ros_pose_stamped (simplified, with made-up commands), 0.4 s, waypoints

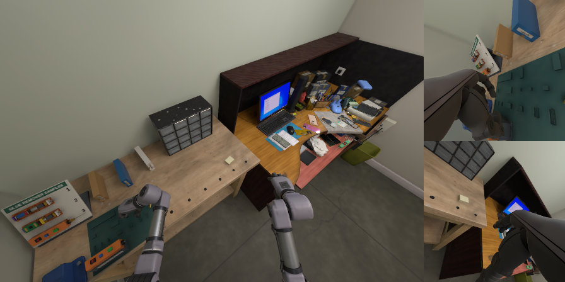R 444 -337 1108, 9 -22 -97, 100 -2 9, 96, tips 15 -12 123, 26 105 124, 5 106 125, -16 106 122, -40 102 103. L 418 393 1001, -45 25 -86, -30 -95 -12, 16, tips 16 -25 108, 23 -68 110, 5 -44 74, -11 -40 66, -27 -38 59. Base. Camera 235 -7 1804, 61 -6 -79, -9 -100 0
right_pose: {position: {x: 0.4445, y: -0.3374, z: 1.1077}, orientation: {x: 0.714, y: 0.691, z: -0.045, w: 0.109}}
right_gripper: {position: 0.0960}
right_thumb: {thumb_x: 0.0151, thumb_y: -0.0121, thumb_z: 0.1230}
right_index: {index_x: 0.0259, index_y: 0.1054, index_z: 0.1244}
right_middle: {middle_x: 0.0050, middle_y: 0.1063, middle_z: 0.1253}
right_ring: {ring_x: -0.0161, ring_y: 0.1062, ring_z: 0.1217}
right_little: {little_x: -0.0397, little_y: 0.1020, little_z: 0.1032}
left_pose: {position: {x: 0.4175, y: 0.3927, z: 1.0012}, orientation: {x: -0.955, y: 0.131, z: 0.249, w: 0.096}}
left_gripper: {position: 0.0158}
left_thumb: {thumb_x: 0.0156, thumb_y: -0.0249, thumb_z: 0.1082}
left_index: {index_x: 0.0228, index_y: -0.0676, index_z: 0.1097}
left_middle: {middle_x: 0.0050, middle_y: -0.0437, middle_z: 0.0742}
left_ring: {ring_x: -0.0113, ring_y: -0.0401, ring_z: 0.0659}
left_little: {little_x: -0.0270, little_y: -0.0375, little_z: 0.0594}
base: {forward: 0.0000, left: 0.0000, turn_left: 0.000}

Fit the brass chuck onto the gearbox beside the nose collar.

right_pose: {position: {x: 0.4446, y: -0.3372, z: 1.1076}, orientation: {x: 0.714, y: 0.690, z: -0.047, w: 0.109}}
right_thumb: {thumb_x: 0.0150, thumb_y: -0.0120, thumb_z: 0.1231}
right_ring: {ring_x: -0.0161, ring_y: 0.1062, ring_z: 0.1218}
left_pose: {position: {x: 0.4174, y: 0.3929, z: 1.0012}, orientation: {x: -0.955, y: 0.131, z: 0.247, w: 0.096}}
left_gripper: {position: 0.0159}
left_thumb: {thumb_x: 0.0157, thumb_y: -0.0241, thumb_z: 0.1083}
left_index: {index_x: 0.0224, index_y: -0.0674, index_z: 0.1093}
left_middle: {middle_x: 0.0050, middle_y: -0.0437, middle_z: 0.0743}
left_ring: {ring_x: -0.0114, ring_y: -0.0401, ring_z: 0.0660}
left_little: {little_x: -0.0271, little_y: -0.0377, little_z: 0.0592}
base: {forward: -0.0522, left: 0.0581, turn_left: -0.211}
